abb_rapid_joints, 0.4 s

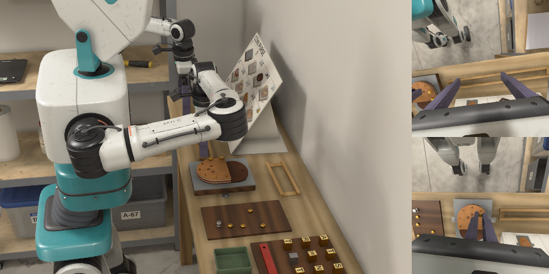R joints 98 1 -94 95 -82 85 -76, 362 72 91, 0 0 -100, 19 98 0, 12. L joints 109 75 -99 127 100 -95 49, 344 315 127, 0 0 -100, 5 100 0, 120. Torso joints 385. Base. Camera 102 -1215 957, 17 83 -53, 98 -20 0
T_ROB_R: MoveAbsJ [98.0,1.2,-94.2,94.6,-82.2,85.5,-76.4], vmax, fine, tool0;
T_ROB_R: g_MoveTo 11.9;
T_ROB_L: MoveAbsJ [109.1,75.3,-99.0,126.8,99.6,-94.7,48.6], vmax, fine, tool0;
T_ROB_L: g_MoveTo 120.3;
Set_torso [384.7];
Set_base [0.0,0.0,0.0];

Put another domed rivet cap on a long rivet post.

T_ROB_R: MoveAbsJ [97.6,0.8,-94.6,94.4,-82.7,85.1,-76.5], vmax, fine, tool0;
T_ROB_R: g_MoveTo 0.0;
T_ROB_L: MoveAbsJ [109.1,75.4,-99.0,126.8,99.7,-94.7,48.5], vmax, fine, tool0;
Set_base [-0.1,0.0,0.0];
